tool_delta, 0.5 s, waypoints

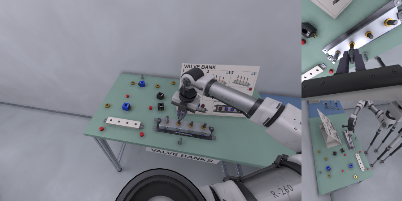R 153 492 372, -1 100 1, 86 1 -51, 15. Base. Camera 613, 0 72 69, 100 0 0

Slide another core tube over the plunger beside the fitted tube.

R502501510500500500494
